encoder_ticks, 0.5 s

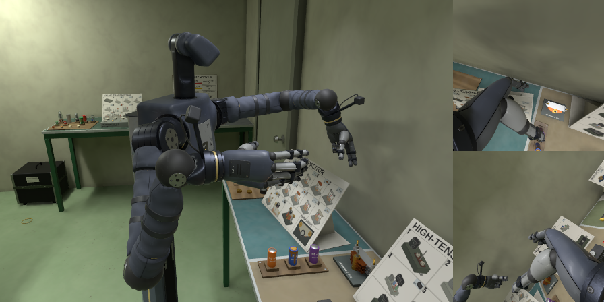R joints 13 36 44 129 91 -77 74, 426 -313 510, 32 95 -4, 95 -32 -2, 96, tips 15 -12 123, 21 106 124, 4 106 125, -13 107 122, -28 104 102. L joints 97 40 -84 100 75 -92 135, 593 146 349, 19 -51 -84, -39 -82 42, 96, tips 15 12 123, 24 -106 124, 6 -106 125, -10 -41 66, -22 -39 59. Torso joints 837. Base. Camera 526 -924 711, -31 90 -32, 94 33 0
2195,2457,2549,3521,3080,1170,2895,96,15,-12,123,21,106,124,4,106,125,-13,107,122,-28,104,102,3146,2499,1089,3183,2897,1004,3588,96,15,12,123,24,-106,124,6,-106,125,-10,-41,66,-22,-39,59,837,0,0,2048

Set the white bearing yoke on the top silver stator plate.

2195,2458,2550,3522,3079,1170,2896,96,15,-12,123,21,106,124,4,106,125,-13,107,122,-28,104,102,3145,2497,1090,3179,2898,1006,3582,96,16,11,123,24,-106,124,6,-106,125,-10,-40,65,-21,-39,59,837,3,0,2059
